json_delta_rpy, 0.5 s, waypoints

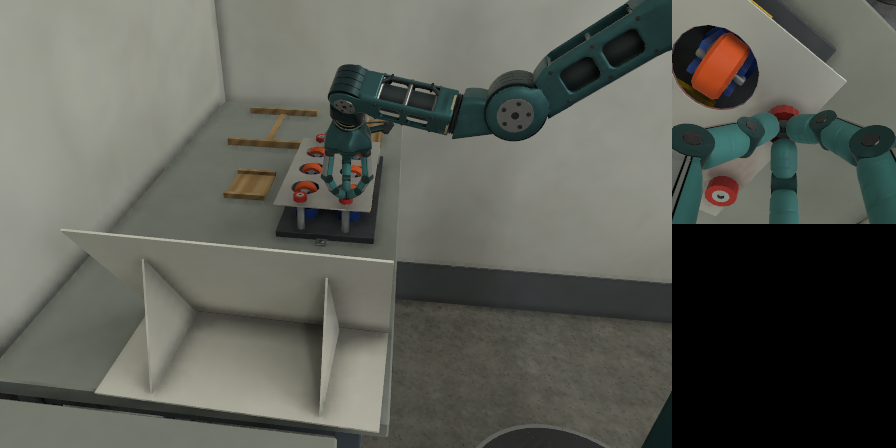R 544 262 114, 0 1 -100, -80 60 1, 7, tips 0 -13 152, 10 6 151, -10 6 151. Base. Camera -176 830 632, 67 -50 -55, -60 -80 1

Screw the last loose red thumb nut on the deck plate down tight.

{"arm": {"position": {"x": 0.3, "y": 0.3, "z": 4.3}, "rotation": {"roll": -0.7, "pitch": 0.3, "yaw": 4.8}, "grip": 0.07, "thumb": {"thumb_x": 0.0, "thumb_y": 1.0, "thumb_z": 0.0}, "index": {"index_x": 2.9, "index_y": 1.9, "index_z": 3.0}, "middle": {"middle_x": -1.7, "middle_y": 0.8, "middle_z": 2.4}}, "base": {"forward": 0.2, "left": 0.0, "turn_left": 0.0}}
